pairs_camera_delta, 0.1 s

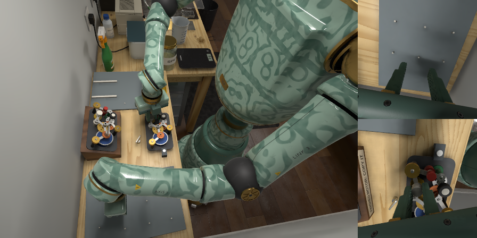R -108 -8 776, -13 54 83, 89 -31 34, 19. L -171 236 581, -12 54 83, 16 84 -52, 40. Base. Camera 731, 12 -54 -84

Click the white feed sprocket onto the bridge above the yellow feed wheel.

R: position x=+1 y=-1 z=+0 rotation rx=+0.1 ry=+0.1 rz=+0.0 grip=+10 | L: position x=+0 y=+0 z=+0
